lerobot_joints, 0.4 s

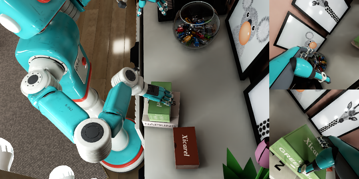R joints 94 47 -107 129 -144 79 -84, 346 -102 111, 10 -1 -99, 99 -7 10, 63, tips 10 -7 80, 14 72 80, 3 68 82, -8 69 80, -19 66 69. L joints 111 39 -69 113 -101 104 -110, 336 84 311, 0 0 -100, -100 0 0, 63, tips 10 8 81, 14 -69 82, 3 -70 83, -8 -70 80, -19 -69 68. Torso joints 431. Camera 384 -435 775, -16 48 -86, 99 4 -16
{"right_j1.pos": 93.9, "right_j2.pos": 47.4, "right_j3.pos": -106.8, "right_j4.pos": 129.1, "right_j5.pos": -144.1, "right_j6.pos": 78.7, "right_j7.pos": -83.6, "right_grip.pos": 100, "right_thumb_x.pos": 9.9, "right_thumb_y.pos": -7.5, "right_thumb_z.pos": 80.4, "right_index_x.pos": 13.8, "right_index_y.pos": 71.5, "right_index_z.pos": 79.9, "right_middle_x.pos": 3.1, "right_middle_y.pos": 68.3, "right_middle_z.pos": 82.3, "right_ring_x.pos": -8.3, "right_ring_y.pos": 68.6, "right_ring_z.pos": 80.3, "right_little_x.pos": -18.5, "right_little_y.pos": 66.2, "right_little_z.pos": 69.0, "left_j1.pos": 110.8, "left_j2.pos": 38.9, "left_j3.pos": -68.5, "left_j4.pos": 112.8, "left_j5.pos": -100.7, "left_j6.pos": 103.9, "left_j7.pos": -110.2, "left_grip.pos": 100, "left_thumb_x.pos": 9.9, "left_thumb_y.pos": 7.6, "left_thumb_z.pos": 81.3, "left_index_x.pos": 13.9, "left_index_y.pos": -69.4, "left_index_z.pos": 82.1, "left_middle_x.pos": 2.6, "left_middle_y.pos": -69.7, "left_middle_z.pos": 82.7, "left_ring_x.pos": -8.3, "left_ring_y.pos": -70.2, "left_ring_z.pos": 80.2, "left_little_x.pos": -18.6, "left_little_y.pos": -68.7, "left_little_z.pos": 67.6, "t1.pos": 431.3}

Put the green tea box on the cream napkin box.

{"right_j1.pos": 93.6, "right_j2.pos": 47.3, "right_j3.pos": -106.9, "right_j4.pos": 129.0, "right_j5.pos": -144.5, "right_j6.pos": 78.6, "right_j7.pos": -83.5, "right_grip.pos": 83, "right_thumb_x.pos": 8.8, "right_thumb_y.pos": -4.4, "right_thumb_z.pos": 81.4, "right_index_x.pos": 13.8, "right_index_y.pos": 71.2, "right_index_z.pos": 79.9, "right_middle_x.pos": 3.6, "right_middle_y.pos": 61.8, "right_middle_z.pos": 82.5, "right_ring_x.pos": -8.4, "right_ring_y.pos": 64.6, "right_ring_z.pos": 80.6, "right_little_x.pos": -18.5, "right_little_y.pos": 66.3, "right_little_z.pos": 69.4, "left_j1.pos": 110.8, "left_j2.pos": 38.9, "left_j3.pos": -68.6, "left_j4.pos": 112.7, "left_j5.pos": -100.8, "left_j6.pos": 103.9, "left_j7.pos": -110.3, "left_grip.pos": 100, "left_thumb_x.pos": 9.9, "left_thumb_y.pos": 7.6, "left_thumb_z.pos": 81.3, "left_index_x.pos": 13.9, "left_index_y.pos": -69.4, "left_index_z.pos": 82.1, "left_middle_x.pos": 2.6, "left_middle_y.pos": -69.7, "left_middle_z.pos": 82.7, "left_ring_x.pos": -8.3, "left_ring_y.pos": -70.2, "left_ring_z.pos": 80.2, "left_little_x.pos": -18.6, "left_little_y.pos": -68.7, "left_little_z.pos": 67.6, "t1.pos": 431.3}
